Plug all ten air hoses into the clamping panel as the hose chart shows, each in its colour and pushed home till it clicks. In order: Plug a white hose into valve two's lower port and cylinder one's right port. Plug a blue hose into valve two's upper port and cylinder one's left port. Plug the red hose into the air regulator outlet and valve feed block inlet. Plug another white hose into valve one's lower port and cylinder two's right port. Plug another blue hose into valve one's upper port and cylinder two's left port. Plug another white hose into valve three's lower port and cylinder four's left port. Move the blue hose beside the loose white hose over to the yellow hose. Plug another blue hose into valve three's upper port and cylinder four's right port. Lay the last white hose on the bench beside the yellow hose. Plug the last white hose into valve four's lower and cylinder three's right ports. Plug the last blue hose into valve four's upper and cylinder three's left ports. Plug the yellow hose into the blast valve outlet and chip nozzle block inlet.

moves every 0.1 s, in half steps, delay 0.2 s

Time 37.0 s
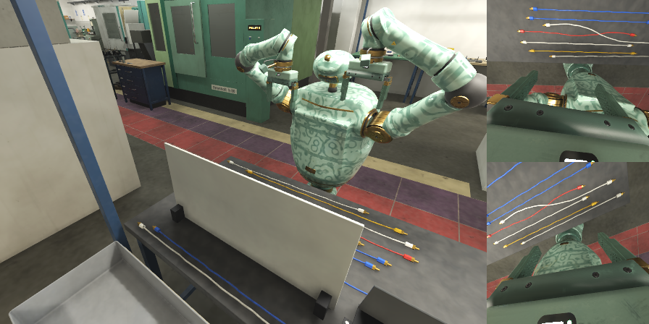C531 R536576482500600500434500575110e502544541 L595563440500600500434500575110e649545409

hold
B498497506
B492489519
R502498504 L502498504 B485480535
B480473547
B479470551
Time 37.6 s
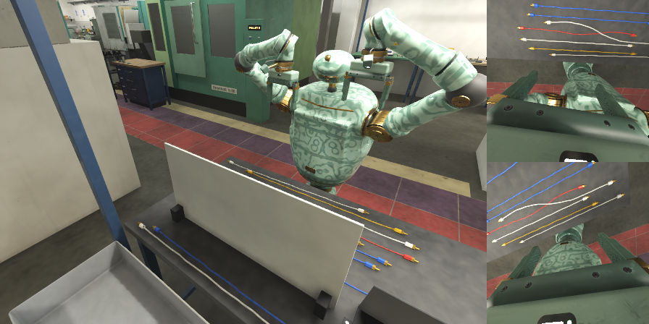C531 R537577482500600500430500571110e501544540 L599563444500600500430500572110e655545417

B481473547
B486480535
B493490518
hold
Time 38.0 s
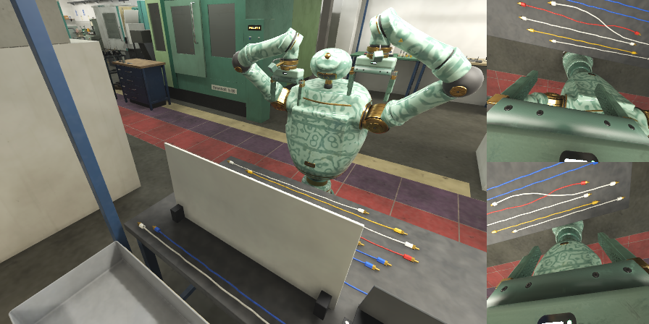C531 R542576488500600500421500561110e498544539 L608562458500600500421500562110e668545437

hold
hold
hold
hold
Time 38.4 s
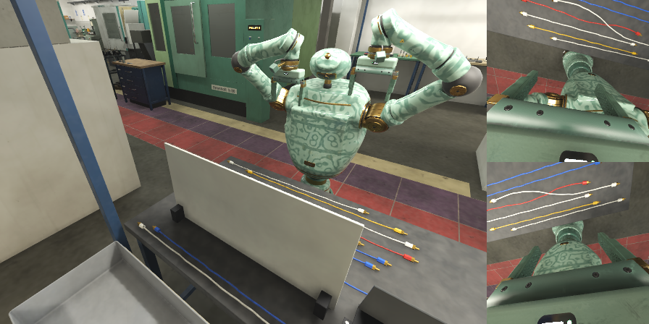C531 R542576487500600500420500561110e498544539 L609563458500600500421500561110e668545439

L500500500
hold
hold
hold
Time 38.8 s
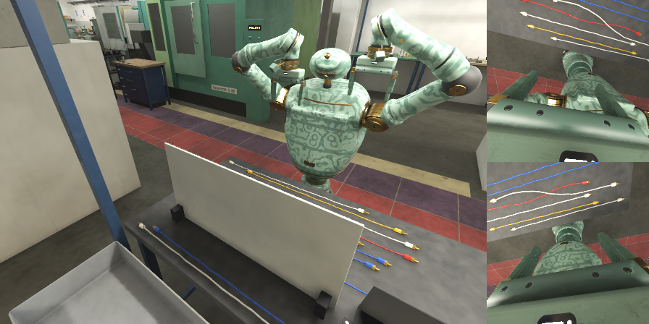C531 R542576487500600500421500561110e498544539 L609563459500600500421500561110e668545439

R484510496496506502496 L494510482496494502496
R464524488492514506489 L484524460492486504489
R444536483490522508500 L473536440490480506500
R430544481488526510492 L469542428486474508493
R424548479488528514500 L467546420484472510500
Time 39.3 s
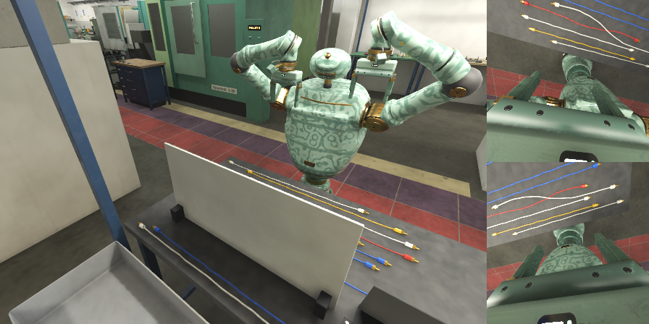C531 R537580486497600496425500566099e494547541 L606566453498600496417501555099e668548436

R422550479488530516492 L465548418482470508492
R422550479488530516500 L465550416480470506500
R424550479488530516493 L465552416480470506493
R428550485488530516500 L469554420480468506500
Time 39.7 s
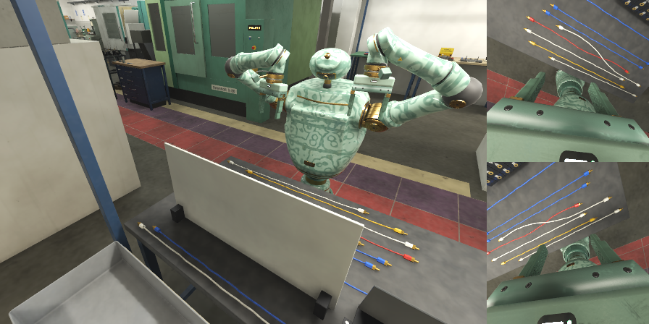C531 R521591481485598490441500581083e488552545 L599577435495599484407501536084e666554431

R432550493490530516493 L473554424480468504493
R436552501492530516500 L479556432480468504500
R440552507494532516494 L483558438482468502493
R448550512496532516500 L490560446482468500500e478530480
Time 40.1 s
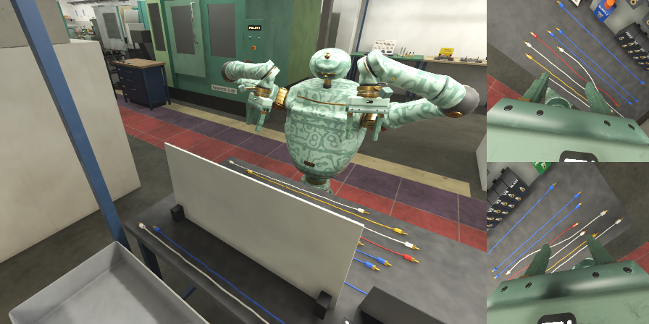C531 R505602479471595488461500592069e484558547 L592589418497595470401501513070e662559426

R452550518496532516494 L494562452482468500494
R456550526496532516500 L498564460484466500500
R462552532498532514494 L502564466486466498494
R466550538500532514500 L506564474486466496500
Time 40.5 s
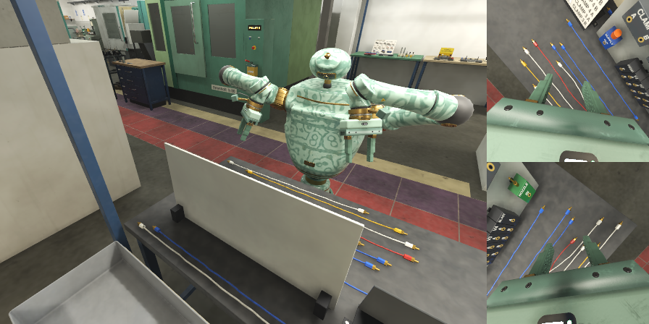C531 R493614482458591493484500599057e481562549 L589602406505591458401500488057e658566423

R468550544500532514495 L510566478486466496495e478512492
R472550548500532512500e488526506 L516568484488466496500e478510494
R476552552502534512494e488528506 L518568488488466496495e474512492
R478554554502534512500 L520570490490466496500e474512494
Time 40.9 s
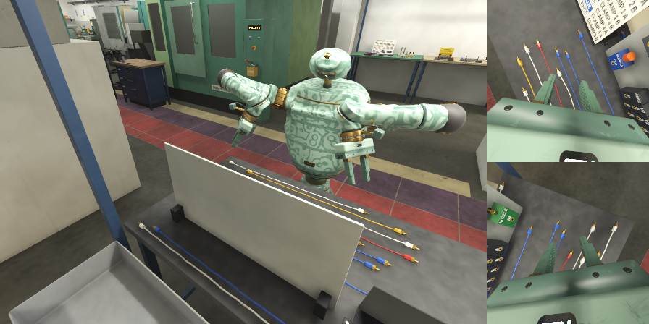C531 R486625491449586504509500600046e479567550 L591617400520586453407500462046e652569421

R478554554502534510495 L520572490490466494495e470512494
R478556554504534510500 L520574492492466494500
R478560552504534510496 L520576492492466494495
R480566546504534508500 L520582490492466494500
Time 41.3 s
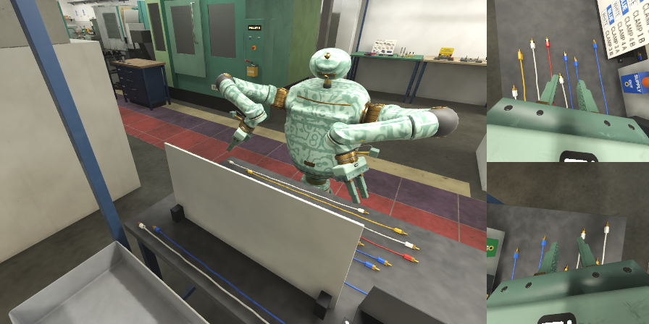C531 R481637503445581520534500594035e476573551 L595633398536581453420500439036e646573419

R482572542504532506500 L518584490494466494500
R486572530504526504500 L516582492496472496500
R490568516502520502500 L512574494498478498500
R494556506500514500500 L508558496500486500500
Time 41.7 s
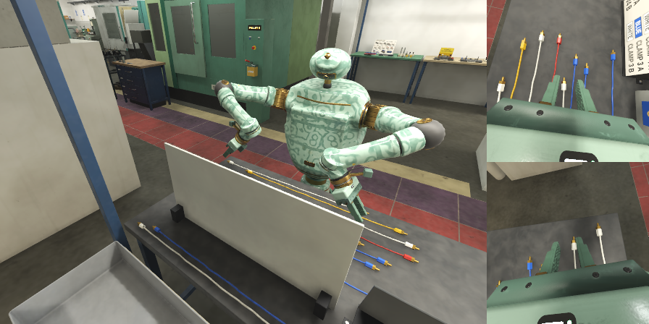C531 R477653512447577536556500583031e474582550 L599652396551577461439500421031e639584417

R498540504498510500500 L504542498500492500500
R500518502 L502520500500496500500
hold
hold
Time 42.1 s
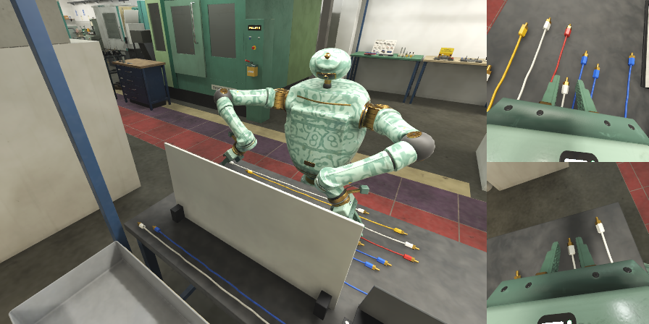C531 R476663514451577541564500577031e474588548 L600663395555576466447500415031e636590417

hold
R500500500 L500500500
hold
R500514502 L498514500
R500542502500498500500 L496538500
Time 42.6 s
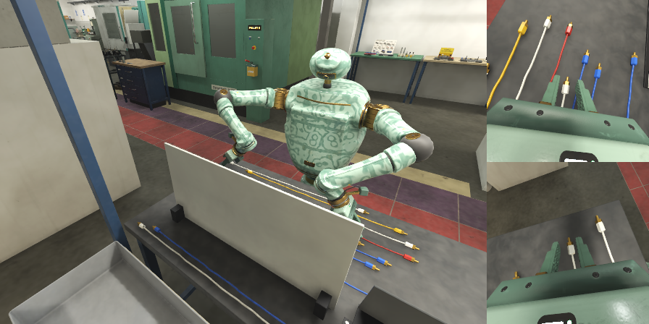C531 R476664514451577541564500577031e474588548 L600664395555576466447500415031e636591417

R498554500e500542492 L496550498
R500544500e500536496 L498542498
R502530500 L500528500
R502518500 L502516502498502502500
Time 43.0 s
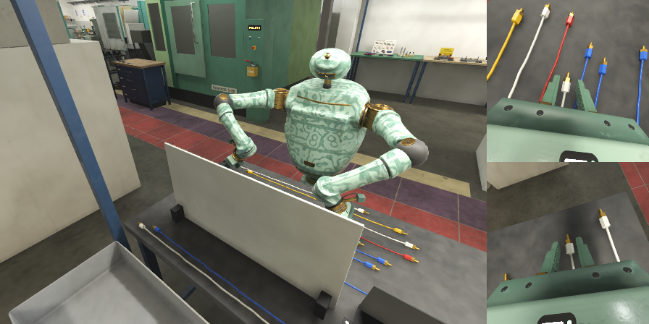C531 R475673514451577541564500577031e474595547 L599673394555576467448501415031e634597417

R500510500 L500510502
L500504500500500500500
hold
hold
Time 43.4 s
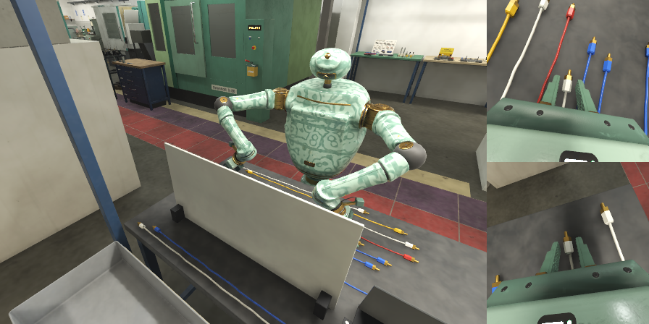C531 R475676514450577541564500577031e474597546 L599675394555576466447500415031e634599417

R500504502500500500469 L500502500500500500469
hold
hold
hold
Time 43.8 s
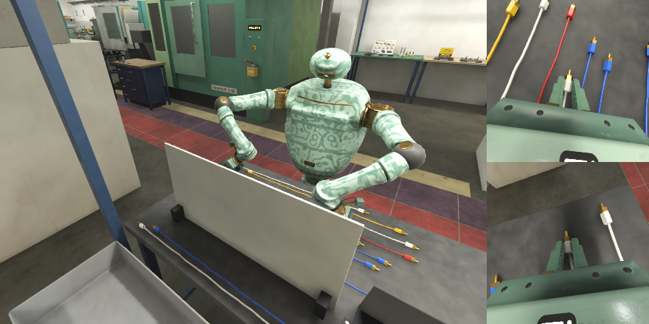C531 R476676514451576541564499577015e474597546 L599675394555576466447500415015e633599417

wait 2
R500480498 L498484502
R502454496 L498464504
R508426496500498500500 L496440506
R516408492500496500500 L496424508500502500500
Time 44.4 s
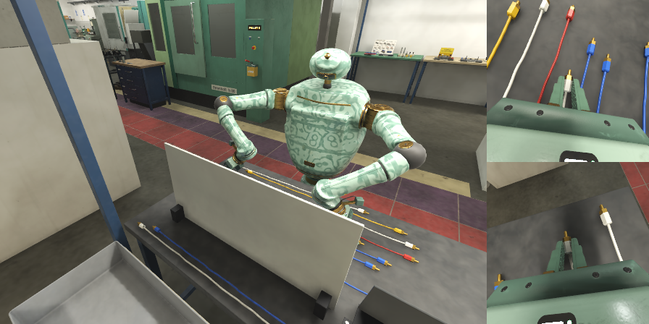C531 R476671513450577540563500577015e474594547 L599672395555576466447500415015e634596417

R524402480500490500500 L492414506500506500500
R530404466502482500500 L490410502500512500500
R536408456502476500500 L486408500500520500500
R540412452502474502500 L484410500502526500500e514442510
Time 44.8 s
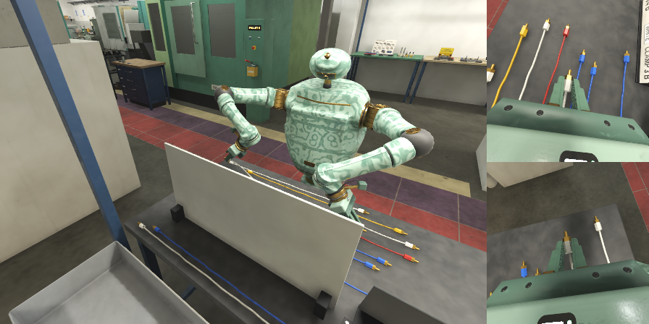C531 R480651509447577536557500582015e476580546 L597654396552577463442499418015e636583417

R544416448500472502500 L482414498500530498500e516450512
R547422444500468500500 L482418496500530498500e514448514
R549432438500466500500 L480430498500530500500e514454514
R553444434500464500500 L480442498500532500500e518464512
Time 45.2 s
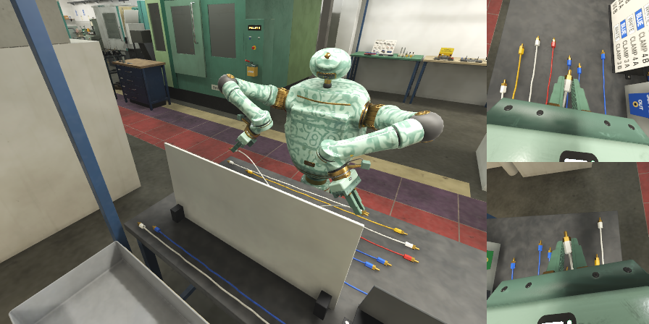C531 R490633497440577524537500593015e483566539 L593635395543576452426500433015e639571420

R555454431500462500500 L480450498500532500500e518472510
R557462431500462500500 L480456498500532500500e514480508
R557470431500462500500 L478464500500532500500
R557476431500462498500 L478470500500530500500
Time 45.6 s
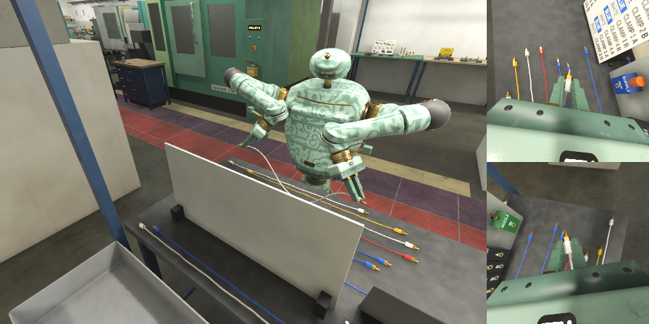C531 R501622482436576507510500599015e491559530 L589623395530576443412500453015e643565422

R557482429498462498500 L478474500500530500500
R557486429498462500500 L478476500500532500500
R555490431498462500500 L480478500500532502500
R553494430498462500500 L480482500500532502500
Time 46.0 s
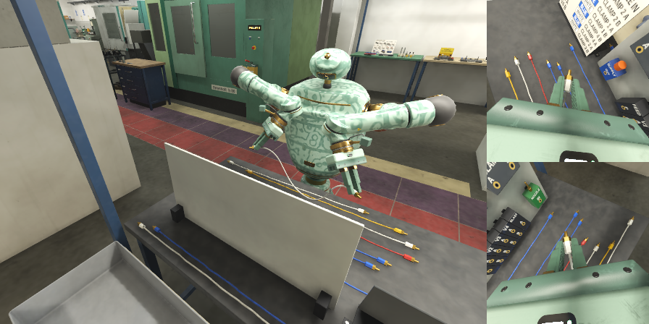C531 R513618466437576488482500598015e499557521 L584617395516576438403500475015e646562423

R551500428500462498500 L478484500500532500500
R547506428500462498500 L476486500500532500500
R541514426498462500500 L476488498500532500500
R535524426498462500500 L476488498500532500500
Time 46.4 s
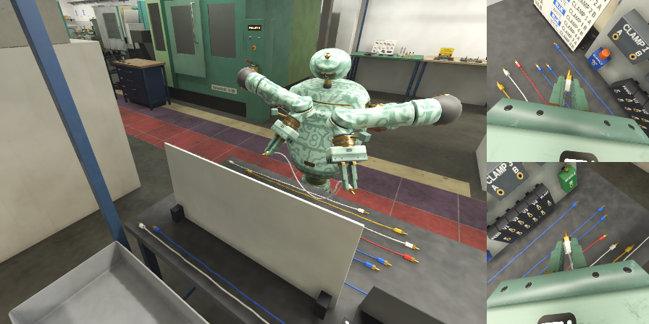C531 R525617450443577472455499589015e506559514 L579614395501576436400500499015e651563423

R523542424498462498500 L474490496500532500500
R509560424498464498500e492566472 L472492494500532502500
R491576432498472500500e486576478 L470496490500532502500
R477586442498478500500 L468498486500532500500e508522492
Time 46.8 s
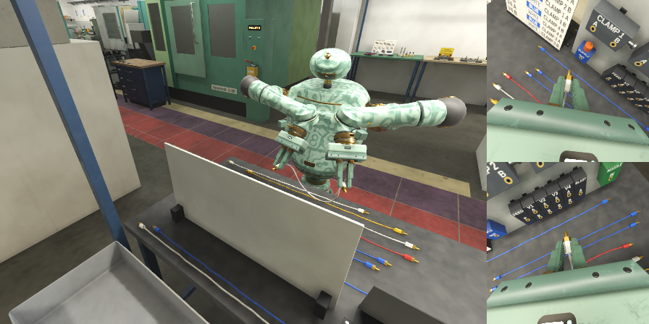C531 R530626433453577457432499574015e507568507 L573612394485576437403500524015e654565422

R470590448498482500500 L464504482500532500500
R466592448498484500500 L458512474500532500500
R464588446498488498500 L448522464500530500500
R462586448 L444530457500526502500
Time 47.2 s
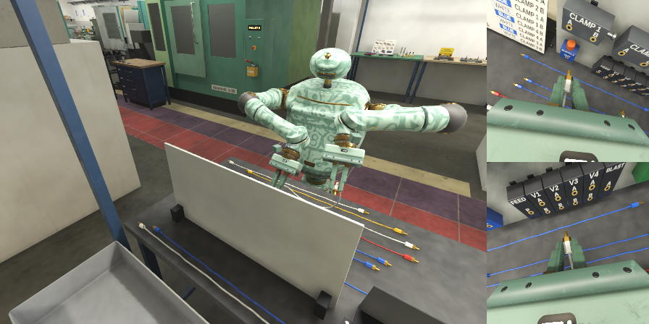C531 R524645421459577450422500563015e505584504 L565613389471577443411500546015e654570421

R458574450498498500500 L448526454500520502500
R460556454 L458518458498514502500
R466532462 L470508468
R474512470 L480502476498502500500
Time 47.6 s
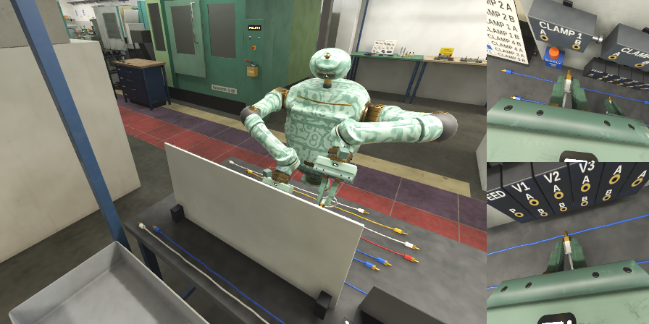C531 R516661410461577449420500560015e509598500 L553619380462577449420500560015e647575418

R484502484 L490498486500500500500
hold
R498500502
hold
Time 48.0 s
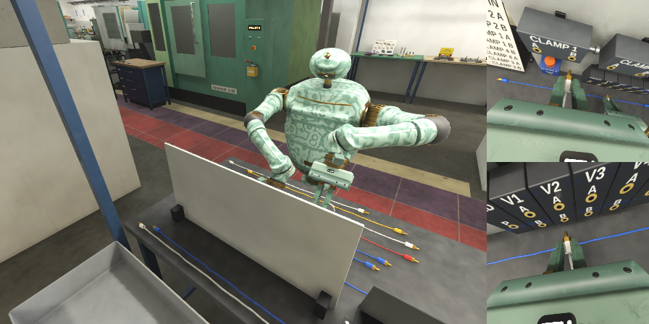C531 R513662405461577449420500560015e511600499 L550619376461577449420500560015e644576418

hold
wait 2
L502498504
hold
L500498502
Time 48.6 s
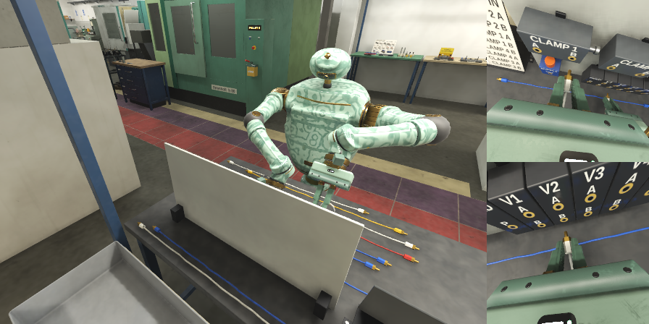C531 R513662405461576449420500561015e511600499 L551619376461577449420500560015e644576418

hold
hold
R490500488 L492498488
R480502476 L484496474
R484502480 L484496476
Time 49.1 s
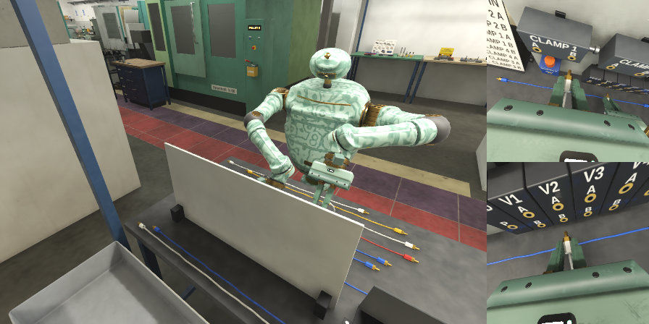C531 R512662404461576449421500561015e512601499 L550619376461577449420500560015e643576418

R490500488 L490498488
R494496492 L494496494
R496496492 L494496492
R494500490 L492498490
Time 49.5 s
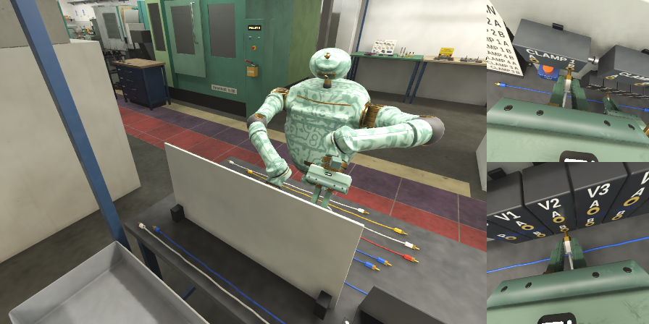C531 R509663401461577449421500561015e515603497 L547619372461577449420500560015e639577418

R492500490 L492500488
R494500492 L492498490
R494500492
hold
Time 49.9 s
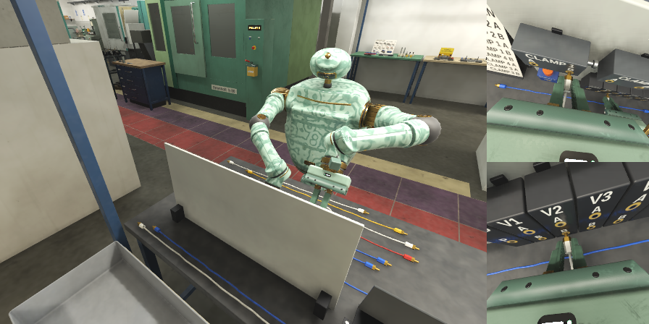C531 R508663400461577449421500561015e517603496 L546619371462577449420500560015e637577418

hold
R492500490 L492498490
R488500482 L488498484
R484500476 L482498478
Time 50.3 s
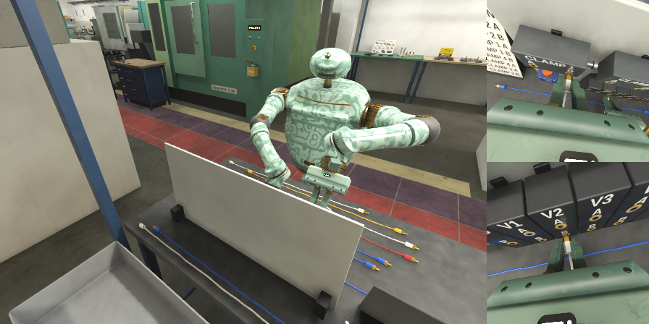C531 R507663399461577449421500561015e518604496 L546619370462577449420500560015e637577419

R480502474 L480498472
R484502478 L480498474
R486502482 L486498482
R494500492 L494500492
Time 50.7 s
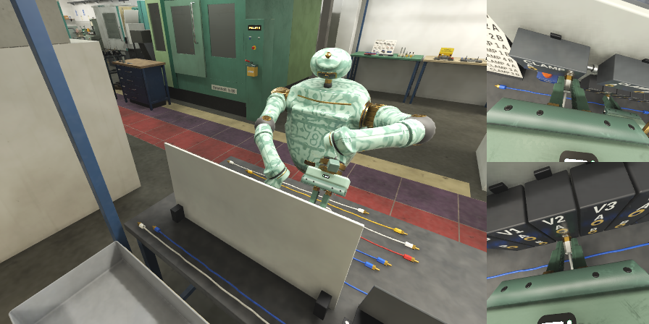C531 R507662398462578450421500561015e523605494 L545619369463578450420500560015e634578419

R502500502 L500500502
R502500504 L502498504
hold
hold
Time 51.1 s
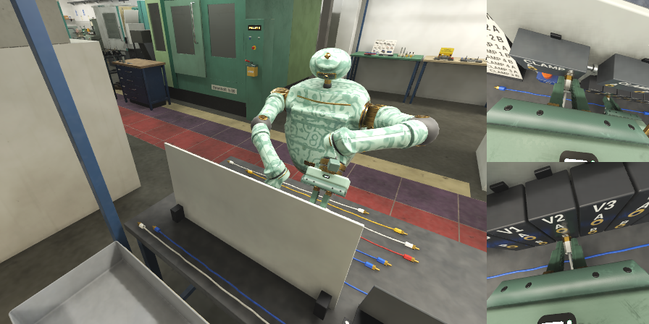C531 R507663398461576449420500561015e518604496 L545619369461577449420500560015e636577418

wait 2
L500498504
L502496506
R502500504
hold
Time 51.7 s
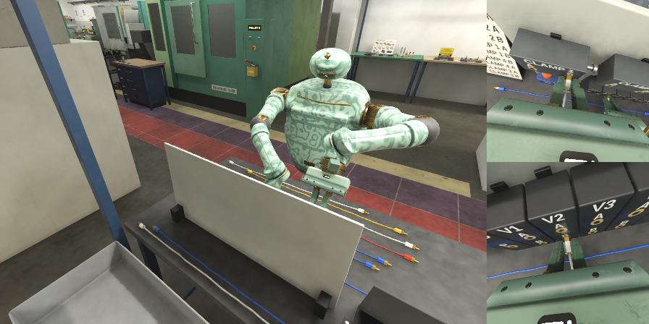C531 R507663398461576448420500561015e518604496 L545619369461576448420500560015e637577418

hold
R502500504502500498516 L502496506500500500516
hold
R502498502500500500500
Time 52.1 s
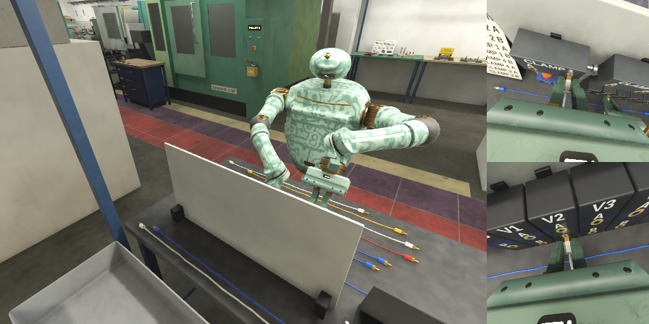C531 R507663398461577449420500560029e518604496 L545619369461576448420500560031e637577418

hold
hold
hold
hold
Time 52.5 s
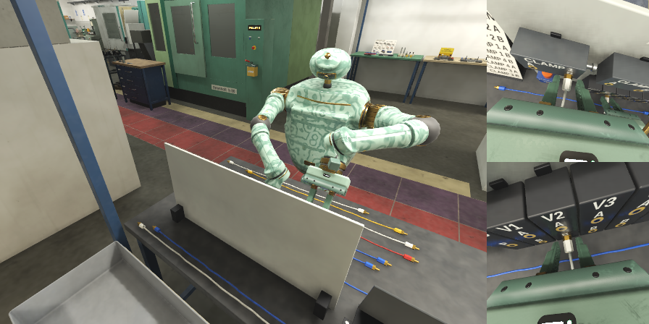C531 R507663398461577449420500560031e518604496 L545619370461576448420500560031e637577419

hold
L500500500
R500498502
L500500500
hold
R500498502
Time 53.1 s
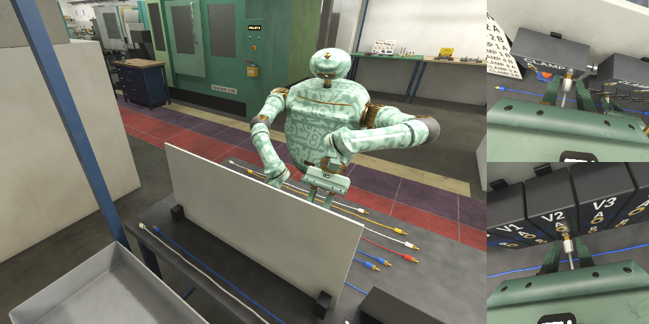C531 R507663398461577449420500560031e518604496 L545619369461577449420500560031e637577418

hold
R502494502 L502496504
R510480512 L510482514
R518464528 L522468528
R530448550500504500500 L540468550500496500500
R541440568500508500500 L559474567500492500500
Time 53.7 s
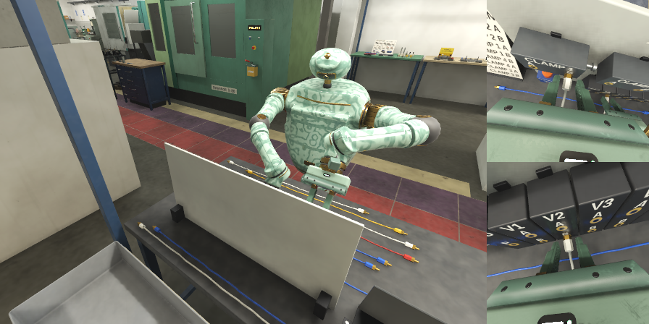C531 R508660400461577449420500560031e514600497 L547616371461576448420500560031e640575419

R543440578502512500500e460438528 L575480573502486500500
R539442584502516500500e470438526 L585486569502478500500
R531444590502522500500e480434524 L591490561502472498500
R523446596502528500500e490436520 L594492553502466498500
